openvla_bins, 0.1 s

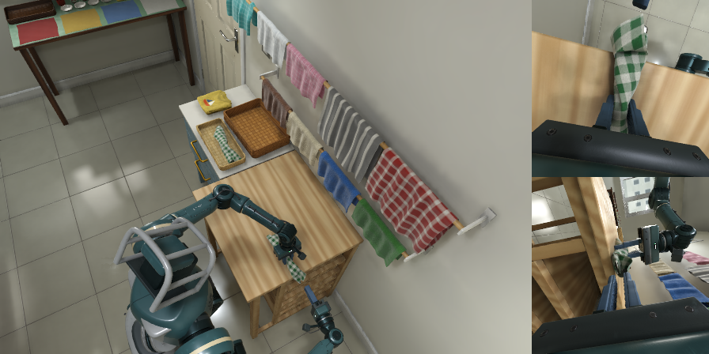R 174 468 1512, -42 -74 53, -1 -58 -82, 13. L 94 361 1589, 5 68 74, -87 39 -30, 22. Base. Camera 1510, 3 -59 -81

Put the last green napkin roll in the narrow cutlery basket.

129 131 126 128 128 128 30 128 128 128 128 128 128 48 128 128 128
